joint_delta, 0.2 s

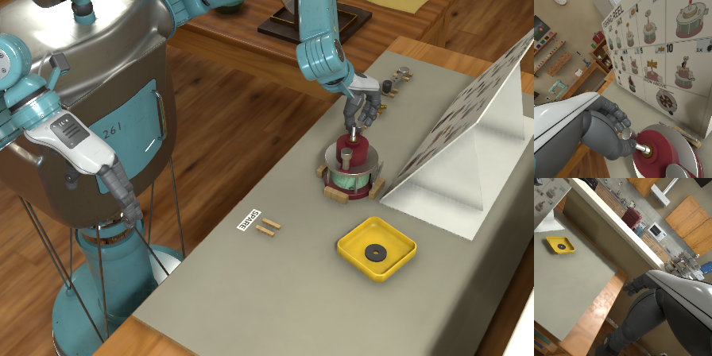R joints 141 69 -82 118 -85 98 -130, 433 -305 315, 0 0 -100, 100 0 0, 96, tips 15 -12 123, 21 106 124, 4 106 125. L joints 128 26 -116 91 88 -104 135, 560 234 136, 0 0 -100, -20 -98 0, 24, tips 16 -27 124, 23 -65 125, 6 -66 125. Torso joints 222. Base. Camera 993 -702 944, -42 60 -68, 83 55 -3

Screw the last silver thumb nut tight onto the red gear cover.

R501499501498501500499500t500500500 L492412439322657443661501t499500500i500499500 T499 B500500500
